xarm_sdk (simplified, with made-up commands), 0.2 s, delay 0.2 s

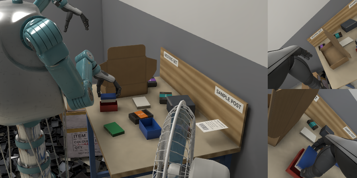R 409 5 85, 0 0 -100, 88 -48 0, 71, tips 15 4 124, 21 90 125, 4 91 125. L 384 273 373, 0 0 -100, -99 14 0, 96, tips 15 12 123, 21 -106 124, 4 -106 125. Base. Camera -270 -1186 713, 53 75 -40, 82 -58 0
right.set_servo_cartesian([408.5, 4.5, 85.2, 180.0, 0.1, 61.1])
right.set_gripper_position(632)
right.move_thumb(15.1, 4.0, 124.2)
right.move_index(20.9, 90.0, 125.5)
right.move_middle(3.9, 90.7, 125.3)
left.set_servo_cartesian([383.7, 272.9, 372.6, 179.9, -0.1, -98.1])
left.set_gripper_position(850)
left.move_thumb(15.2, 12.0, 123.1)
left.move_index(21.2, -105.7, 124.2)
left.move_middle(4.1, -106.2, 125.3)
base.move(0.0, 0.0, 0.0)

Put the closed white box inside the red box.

right.set_servo_cartesian([408.2, 4.9, 80.1, 179.9, 0.4, 61.3])
right.set_gripper_position(500)
right.move_thumb(16.2, 32.1, 121.3)
right.move_index(20.9, 71.3, 124.7)
right.move_middle(4.0, 81.2, 124.5)
left.set_servo_cartesian([383.4, 272.9, 372.8, 179.9, -0.1, -98.1])
